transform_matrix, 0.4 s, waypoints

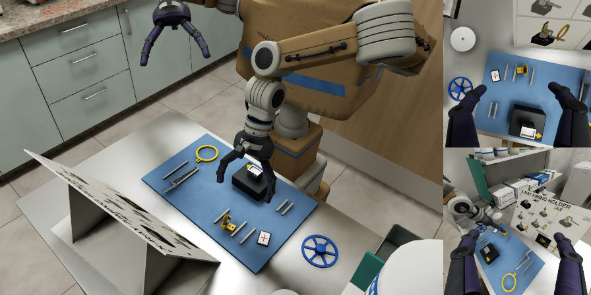R 413 -115 382, 57 66 -49, 72 -69 -10, 126, tips 0 -74 146, 0 74 147. L 449 140 145, 33 8 -94, 24 -97 0, 109, tips 0 63 146, 0 -62 147. Base. Camera 864 452 768, -53 -49 -69, -68 74 0
right matrix: 0.409 0.715 0.567 0.413 0.294 -0.691 0.660 -0.115 0.864 -0.103 -0.493 0.382; gripper: 0.126; thumb: 0.000 -0.074 0.146; index: 0.000 0.074 0.147
left matrix: 0.913 0.237 0.333 0.449 0.222 -0.972 0.083 0.140 0.343 -0.001 -0.939 0.145; gripper: 0.109; thumb: 0.000 0.063 0.146; index: 0.000 -0.062 0.147
base: 0.000 0.000 0.000

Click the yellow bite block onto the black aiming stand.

right matrix: 0.408 0.715 0.567 0.412 0.296 -0.691 0.659 -0.115 0.864 -0.101 -0.494 0.382
left matrix: 0.913 0.236 0.334 0.455 0.221 -0.972 0.082 0.137 0.344 -0.001 -0.939 0.138; gripper: 0.086; thumb: 0.000 0.053 0.146; index: 0.000 -0.046 0.147
